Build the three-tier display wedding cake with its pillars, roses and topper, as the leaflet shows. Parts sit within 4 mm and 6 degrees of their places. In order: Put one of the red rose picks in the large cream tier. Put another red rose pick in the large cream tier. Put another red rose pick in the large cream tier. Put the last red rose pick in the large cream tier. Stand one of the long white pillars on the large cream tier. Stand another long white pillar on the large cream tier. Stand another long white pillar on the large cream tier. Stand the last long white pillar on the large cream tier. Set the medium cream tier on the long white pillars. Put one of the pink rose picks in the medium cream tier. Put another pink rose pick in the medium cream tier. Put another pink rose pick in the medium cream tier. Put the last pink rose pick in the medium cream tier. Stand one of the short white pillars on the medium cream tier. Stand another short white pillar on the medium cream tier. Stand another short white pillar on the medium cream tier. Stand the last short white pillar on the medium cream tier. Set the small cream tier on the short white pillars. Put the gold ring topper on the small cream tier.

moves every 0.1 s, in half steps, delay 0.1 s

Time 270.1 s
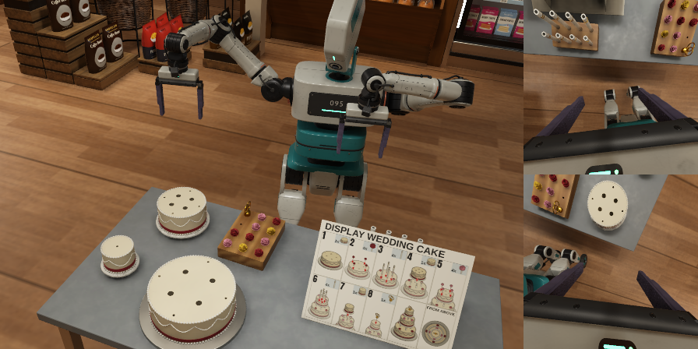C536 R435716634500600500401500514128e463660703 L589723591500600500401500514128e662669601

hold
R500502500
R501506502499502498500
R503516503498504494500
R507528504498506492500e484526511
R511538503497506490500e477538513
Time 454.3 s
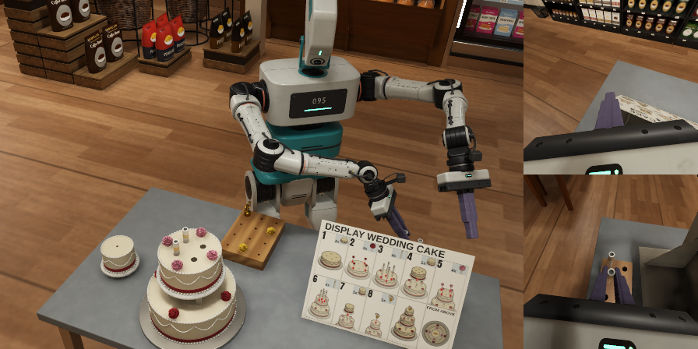C536 R624763535558578478464500407015e511701553 L644716483512571431402497479000e654671603

R449418503501508502500e454450484
R421434502501512502500e433458486
R409440502502514499500e418458489
R407444502502514499500
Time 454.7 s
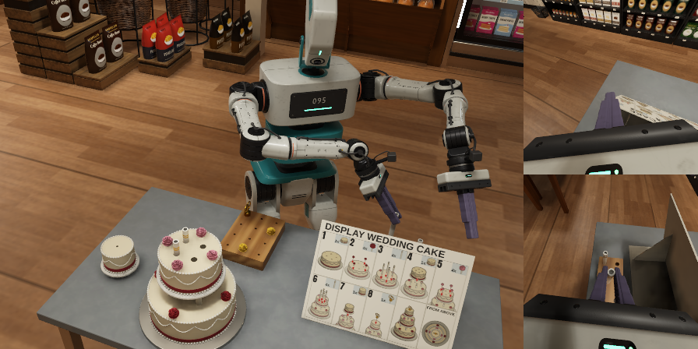C536 R610746535556578473457500410015e500690550 L644716483512571431402497479000e654671603

R407444502501514502500
R407444502501516502500
R406444500502516501500
R406446500502514501500
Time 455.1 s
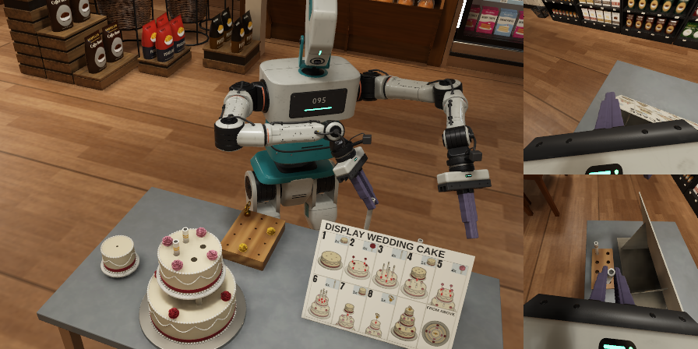C536 R590733536553578467447500415015e482683551 L644716483512571431402497479000e654671603

R406444500501514502500e421470521
R406444500501516502500e422468527
R406444498501516502500e424474531
R403446497501516502500e423482535
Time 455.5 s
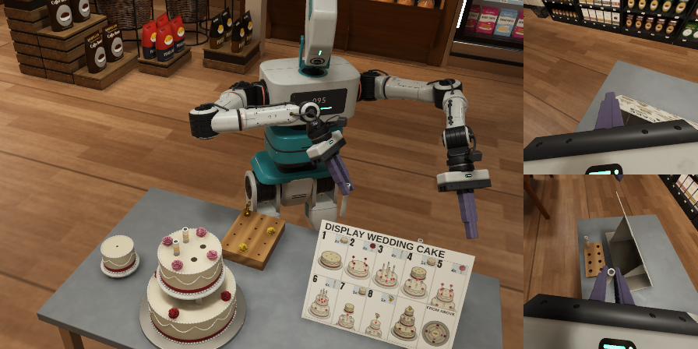C536 R569720537549578461438500422015e464677556 L644716483512571431402497479000e654671603

R404450491502516501500e424490539
R402452485502516501500e427492544
R402454479500518500500
R402456472500518500500
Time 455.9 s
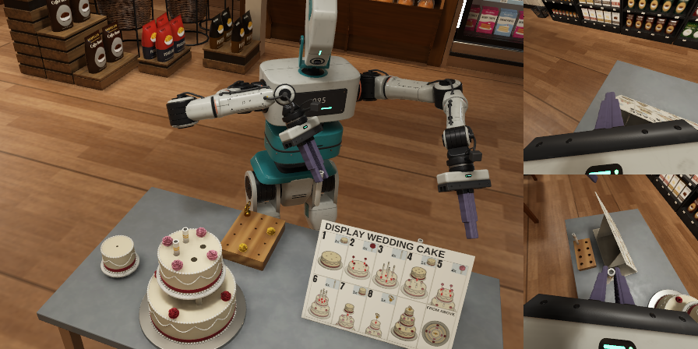C536 R547709535544579456429500430015e447674565 L644716483512571431402497479000e654671603

R400462465501518502500
R400466458501520502500
R402470451500520500500
R405474447500520500500
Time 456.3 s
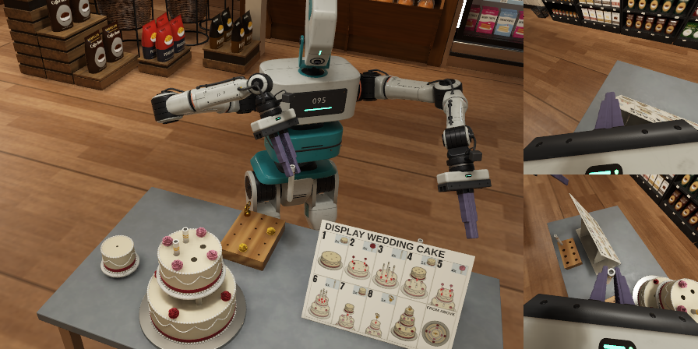C536 R525700527537579450419501441015e434676575 L644716483512571431402497479000e654671603

R407480440501520502500e470508532
R410484435501520502500
R415488431498520501500
R416494427498520501500
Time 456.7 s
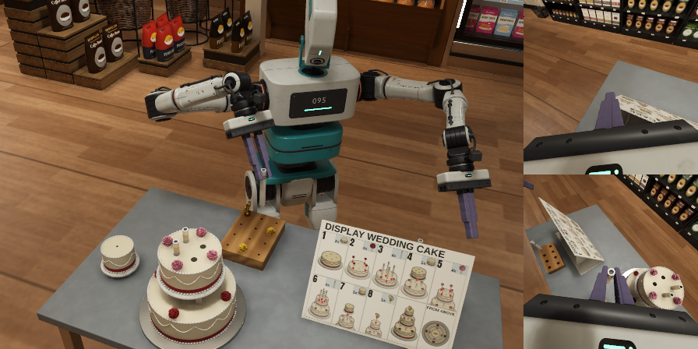C536 R505696514529579446412501453015e428679582 L644716483512571431402497479000e654671603

R417498424500520500500
R421500421500518500500
R423500421499518502500
R423500421499520502500e508494491
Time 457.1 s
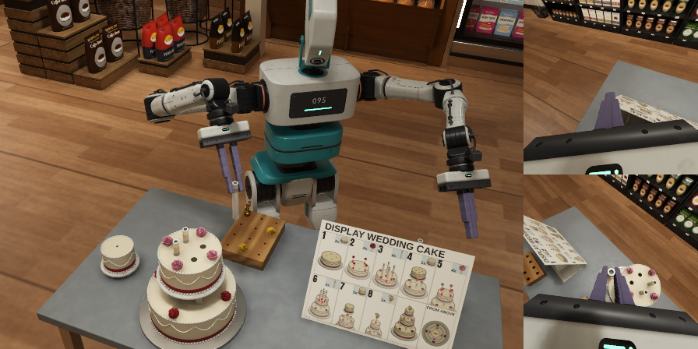C536 R486696498522579443406501466015e427681583 L644716483512571431402497479000e654671603

R423500421498520501500
R423502422498518501500
R431522428498516501500
R443542440496516501500
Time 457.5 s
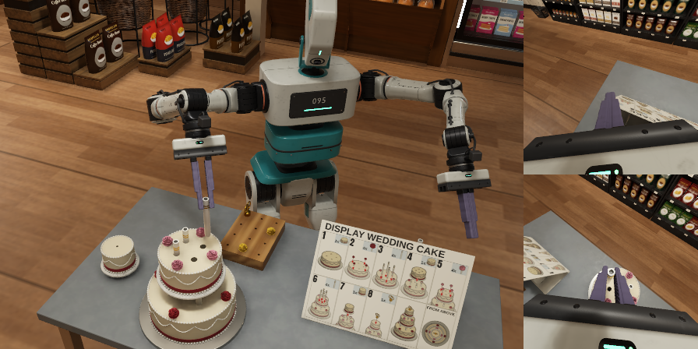C536 R468697481513580441402501479015e429680580 L644716483512571431402497479000e654671603

R467550464
R488544487
R499526498500500500500
hold
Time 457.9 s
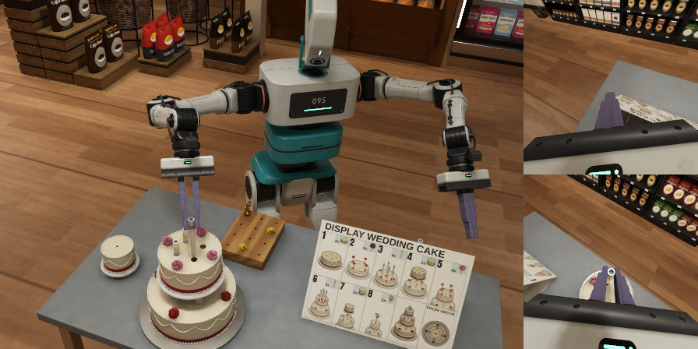C536 R462707475510579439401500485015e429683579 L644716483512571431402497479000e654671603

hold
hold
R501506502
R501516502498502501500
R500526500
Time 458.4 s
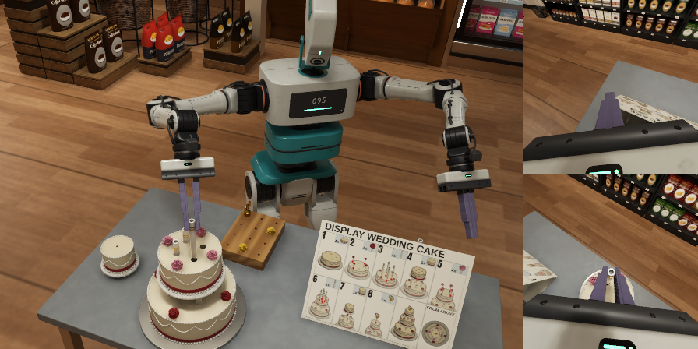C536 R462707475510579439401500485015e429683580 L644716483512571431402497479000e654671603

R502534499
R500552500
R500566500e487514514
R500568500e489508514
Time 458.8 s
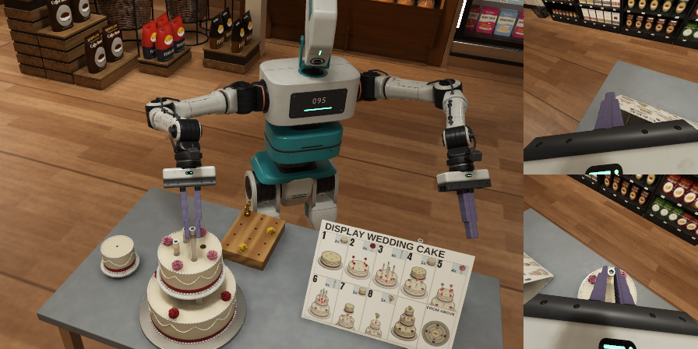C536 R462716475509579439401500486015e427686581 L644716483512571431402497479000e654671603

R500560500e492512509
R500542500e495512506
R500524500
R500510500
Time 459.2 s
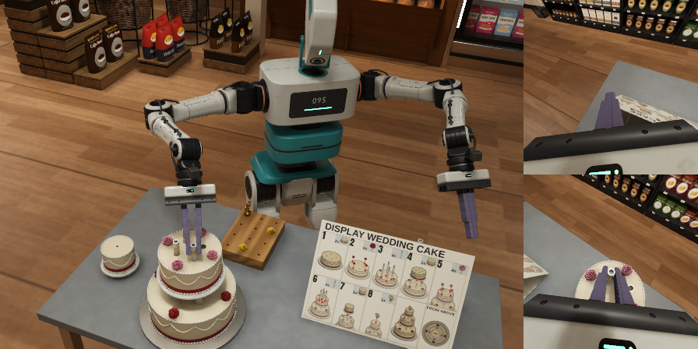C536 R462729475509578439401500485015e425688584 L644716483512571431402497479000e654671603

hold
hold
hold
R500502500500500500515
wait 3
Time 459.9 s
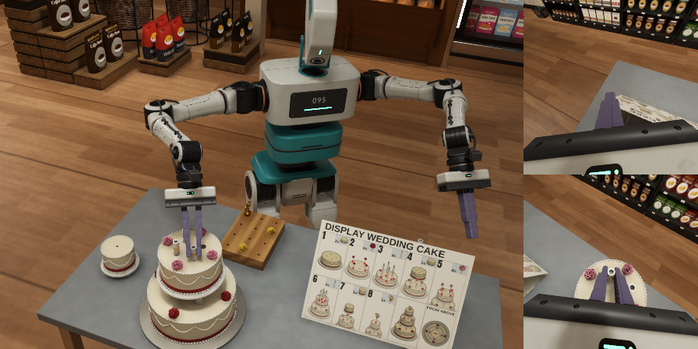C536 R462730475509578438401500485015e425689584 L644716483512571431402497479000e654671603

hold
hold
R500496500 L499502502500500500530
R500480500 L496514514502500501500
